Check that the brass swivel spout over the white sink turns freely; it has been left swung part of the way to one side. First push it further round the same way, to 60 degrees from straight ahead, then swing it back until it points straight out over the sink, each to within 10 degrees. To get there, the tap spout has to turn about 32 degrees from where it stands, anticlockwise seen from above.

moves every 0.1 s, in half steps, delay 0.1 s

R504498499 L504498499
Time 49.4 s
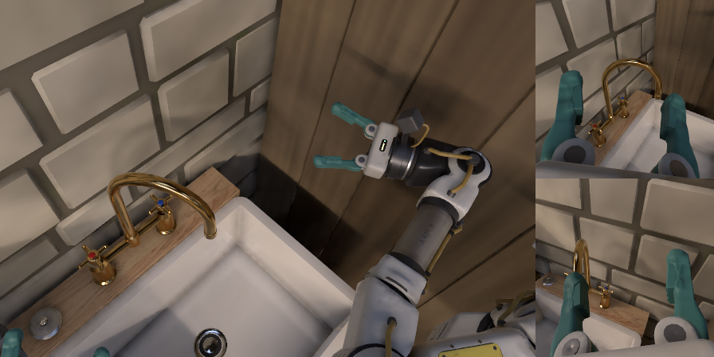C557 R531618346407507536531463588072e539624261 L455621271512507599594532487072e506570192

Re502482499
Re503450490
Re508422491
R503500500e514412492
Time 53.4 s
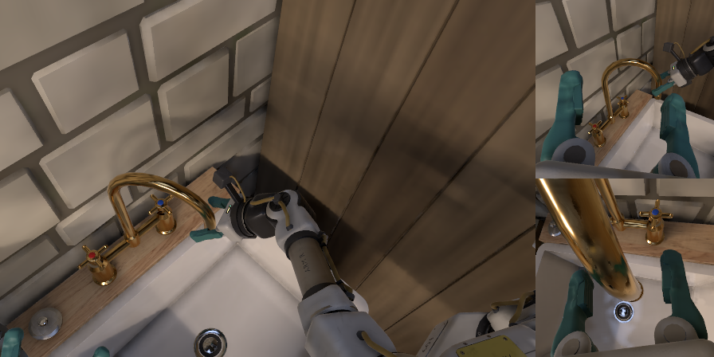C557 R485675337429565527535500594062e542611254 L455621272512507599594532487072e506570193

R510496540500474500463
R509498553500466500500
R508498561498462501500
R505498564498460501500
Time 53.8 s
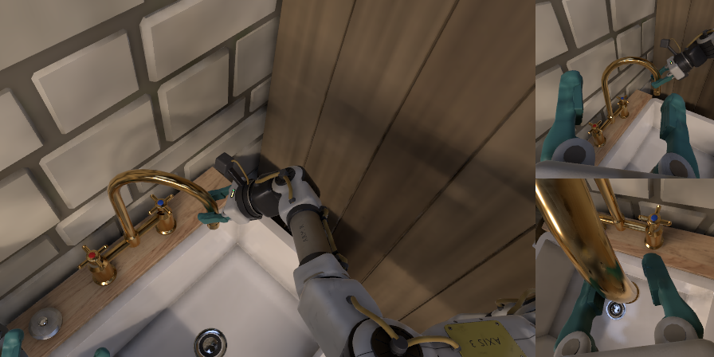C557 R486675343426565516521500598032e539613263 L455621271511507599594532487072e506570193

R501496562500460500500
R500496557500462500500
R498496548501468502500
R500496537501476502500
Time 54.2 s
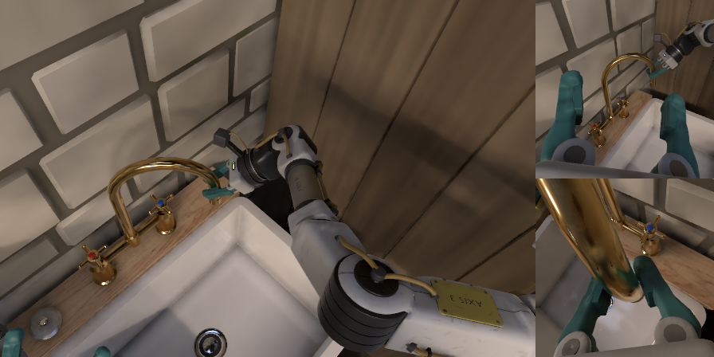C557 R485675356424565494492501600017e538617282 L455621272511507599594532487072e506570192

R502496523502486499500
hold
hold
R508496501501502502500
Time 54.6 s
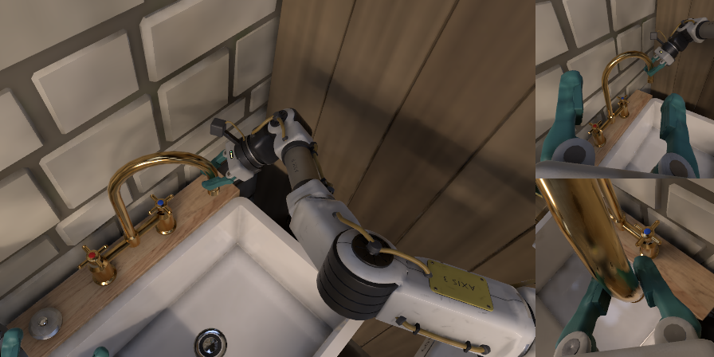C557 R484675359426565487483501599017e540620292 L455621272512507599594532487072e507570192

hold
hold
hold
R510496490500510500500
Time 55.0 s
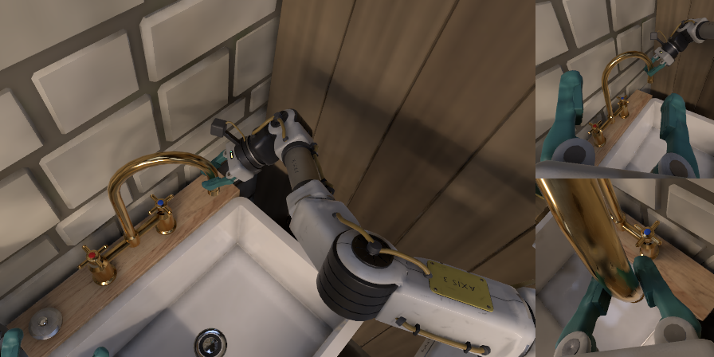C557 R484675359425565487483500599017e540620292 L455621271512507599594532487072e507570192

R514496475500520500500
R515496457500532500500
R514496442500538500500
R511496434500542500500
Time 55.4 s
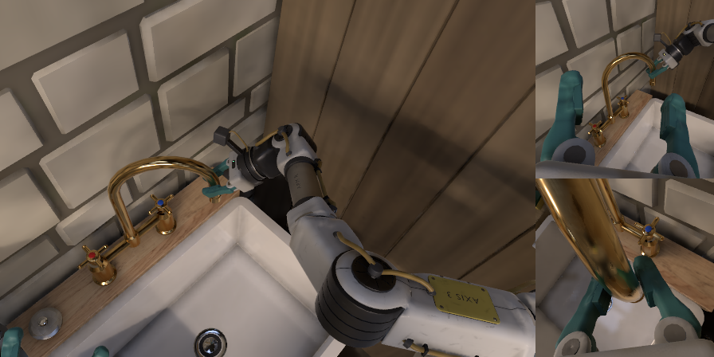C557 R485675355424565496494500600017e538617283 L455621272512507599594532487072e507570192

R507496432500542500500
R503496433500542500500
R498496434499542498500e525484399
R493496433497542500500e531482407
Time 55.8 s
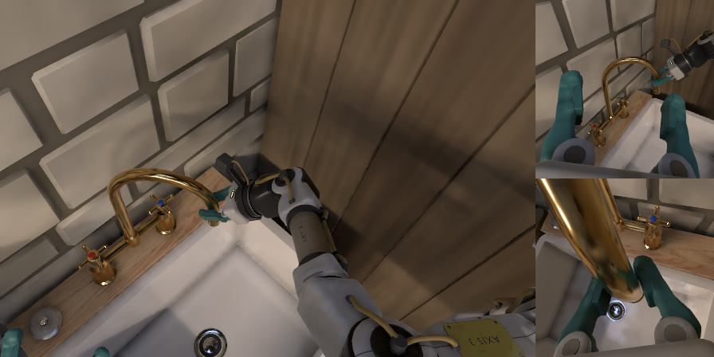C557 R486675343426565518523499597017e540612263 L455621272512507599594532487072e507570193

R490496436498542501500
R484498435498542501500
R481498437500542500500
R476500438499542498500
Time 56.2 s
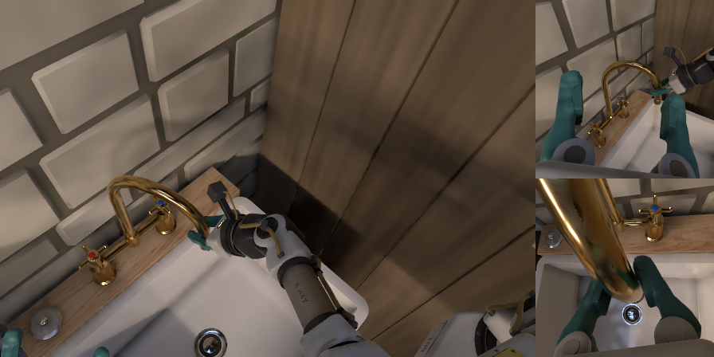C557 R482675330435565540552500585017e546608246 L455621272512507599594532487072e507570193

R473500440499540498500
R475500449500534500500
R479498458498526501500
R488498474
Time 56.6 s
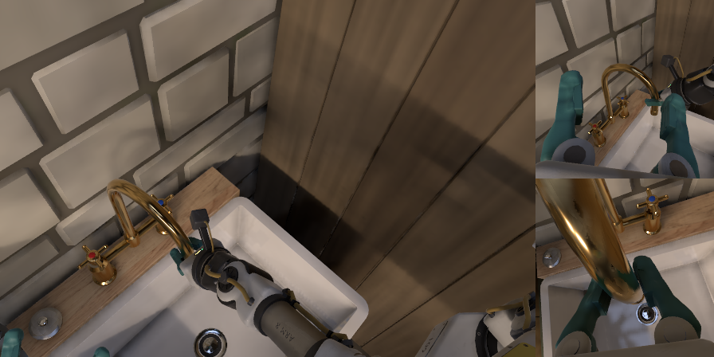C557 R477675321448564556573499569016e550598246 L455621272512507599594532487072e507570193

hold
hold
R504498492498498501500
hold
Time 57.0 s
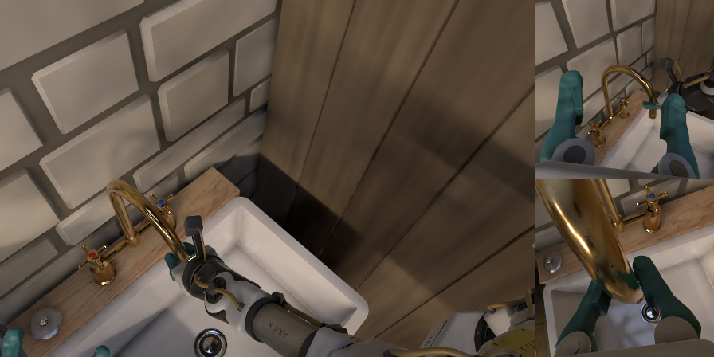C557 R475675319450565558576499565016e550593251 L455621272512507599594532487072e507570193

hold
R507496492498496501540
R507494490498496501540
R516484481498498501540
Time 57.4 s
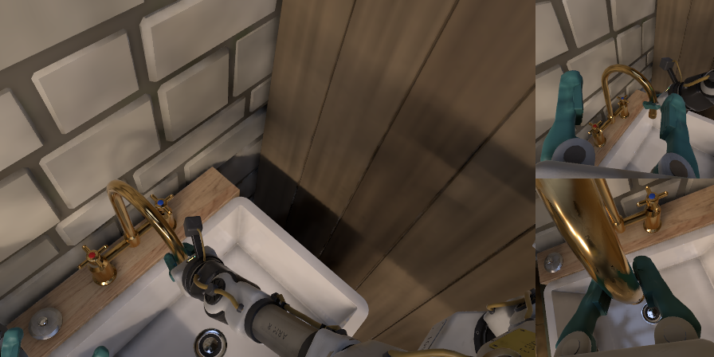C557 R475675319451565558576500565016e550593250 L455621272512507599594532487072e507570192

R526472471497498500540
R543448454500498500540
R551438448500498500537 L508496497
R550436446
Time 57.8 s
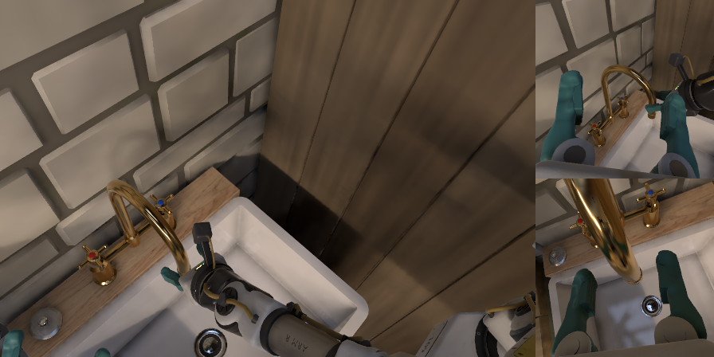C557 R479671314450565558576500565055e555588248 L455621271512507599594532487072e507570192

R549438449
R542444456
R535454464
R523470478
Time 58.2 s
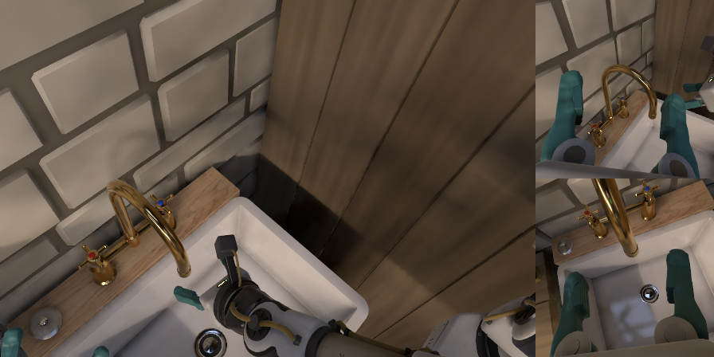C557 R489658303450565557575500566072e568575246 L455621272512507599594532487072e506570193

hold
hold
hold
hold
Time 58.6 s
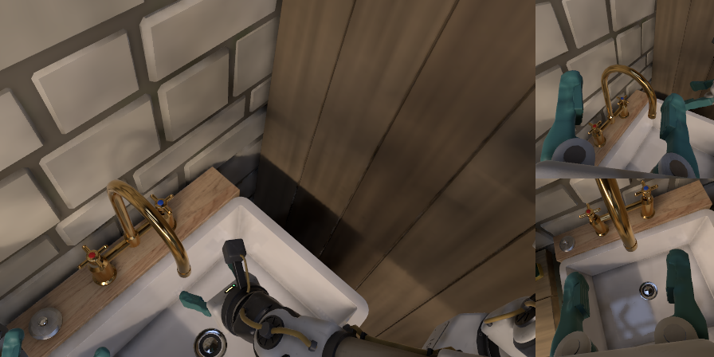C557 R490656301450565557575500566072e572571248 L455621271512507599594532487072e506570193

hold
hold
R506498498
hold
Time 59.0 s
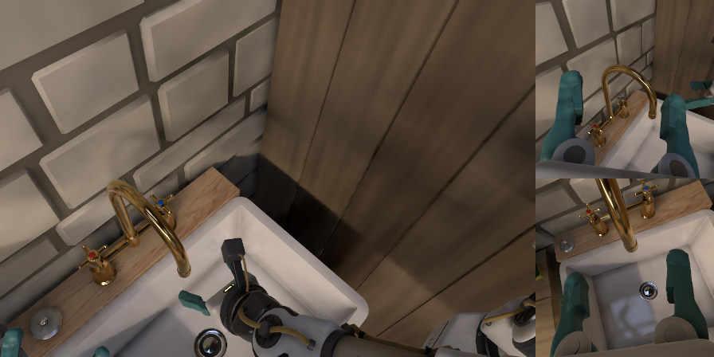C557 R490656301450565557575500566072e572571248 L455621272512507599594532487072e506570193

hold
hold
hold
hold
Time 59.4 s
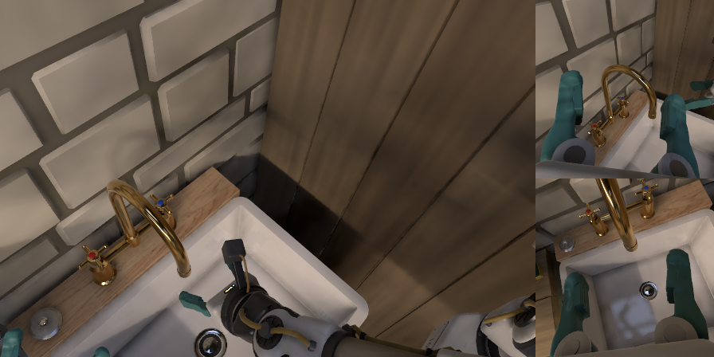C557 R490656301450565557575500566072e572571248 L455621271512507599594532487072e506570193

hold
hold
hold
hold
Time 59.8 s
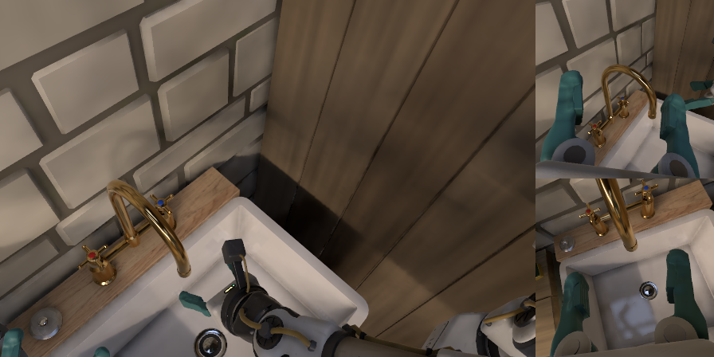C557 R490656301450565557575500566072e572571248 L455621272512507599594532487072e506570193

hold
hold
hold
hold
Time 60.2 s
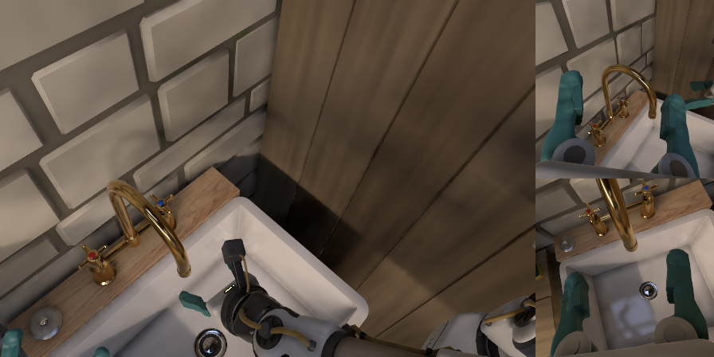C557 R490656301450565557575500566072e572571248 L455621272512507599594532487072e506570193

hold
hold
hold
hold
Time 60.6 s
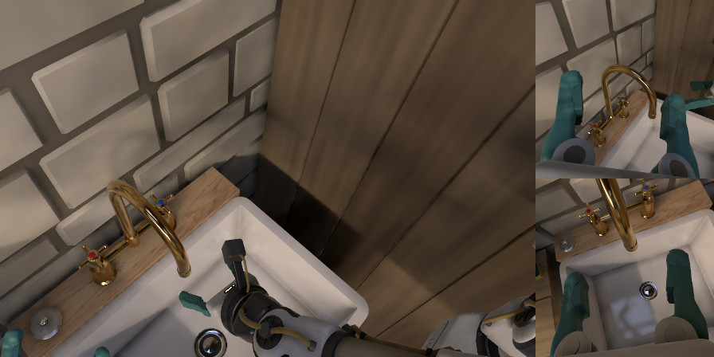C557 R490656301450565557575500566072e572571248 L455621272512507599594532487072e506570193

done
